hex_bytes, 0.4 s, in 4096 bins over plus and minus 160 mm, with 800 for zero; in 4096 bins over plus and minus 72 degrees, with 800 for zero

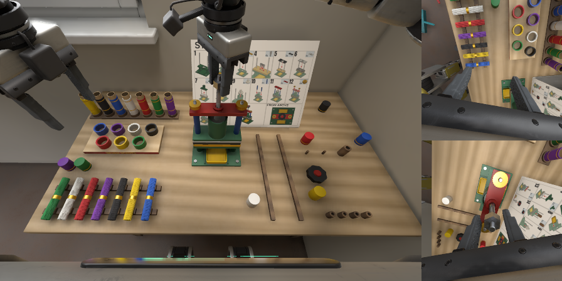R 20 247 329, 0 100 0, -49 0 87, 39. L -259 226 232, 0 100 -1, 33 1 94, 70. Base. Head 0 55. Camera 535, 0 82 57, 100 0 0

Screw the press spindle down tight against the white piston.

8017FE7FD8037FE3FAA5A8008008008008008005D6800800800800800
